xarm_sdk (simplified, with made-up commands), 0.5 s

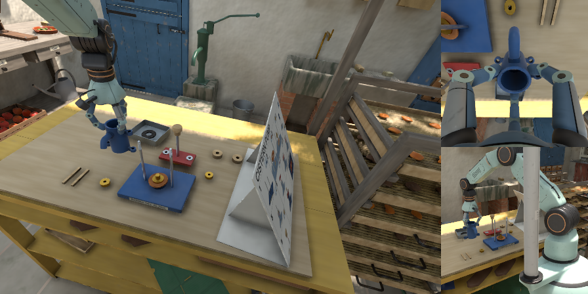R 545 188 161, 0 0 -100, 50 87 0, 51, tips 0 -34 146, 28 17 145, -29 17 146. Base. Camera 85 -206 547, 77 10 -63, 21 -97 11
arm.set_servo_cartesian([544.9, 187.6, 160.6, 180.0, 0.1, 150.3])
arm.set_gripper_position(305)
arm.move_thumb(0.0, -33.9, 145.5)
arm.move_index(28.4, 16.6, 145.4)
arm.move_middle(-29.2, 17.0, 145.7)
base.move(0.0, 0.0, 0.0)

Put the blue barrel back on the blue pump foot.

arm.set_servo_cartesian([519.6, 113.2, 260.2, 180.1, -0.1, 150.2])
arm.set_gripper_position(217)
arm.move_thumb(0.0, -4.7, 132.8)
arm.move_index(-6.4, -3.8, 124.7)
arm.move_middle(7.1, -4.3, 124.0)
base.move(-0.1, -0.1, 0.0)
